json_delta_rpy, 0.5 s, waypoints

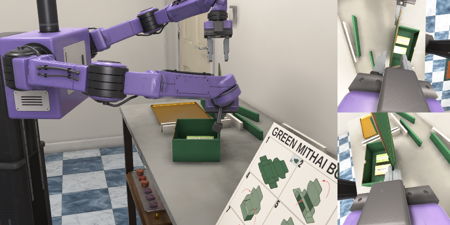R 595 -5 163, -6 82 -57, 100 7 -1, 4. L 587 134 321, 3 -33 -94, -100 -7 -1, 42. Base. Camera 607 -1303 539, -13 95 -27, 99 13 -3

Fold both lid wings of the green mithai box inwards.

{"right": {"position": {"x": 0.0, "y": 0.4, "z": -0.1}, "rotation": {"roll": 0.0, "pitch": 0.0, "yaw": -0.1}, "grip": 0.07}, "left": {"position": {"x": 4.8, "y": -16.9, "z": -46.6}, "rotation": {"roll": -0.1, "pitch": 0.5, "yaw": -1.2}, "grip": 0.26}}
